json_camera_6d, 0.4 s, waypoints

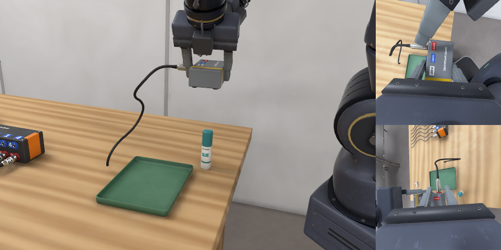R 22 -165 712, -57 82 6, 19 6 98, 32. L 40 -104 659, 8 63 77, 98 11 -19, 63. Camera 1182, 4 -94 -34
{"right": {"position": [0.022, -0.165, 0.712], "rotation": [-0.799, -0.569, 0.195, 0.194, 0.063, 0.979], "gripper": 0.032}, "left": {"position": [0.040, -0.104, 0.659], "rotation": [0.205, -0.767, 0.608, 0.976, 0.110, -0.190], "gripper": 0.063}}

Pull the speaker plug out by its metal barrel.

{"right": {"position": [0.022, -0.165, 0.712], "rotation": [-0.799, -0.569, 0.195, 0.194, 0.063, 0.979], "gripper": 0.032}, "left": {"position": [0.040, -0.105, 0.658], "rotation": [0.206, -0.768, 0.607, 0.975, 0.112, -0.190], "gripper": 0.053}}
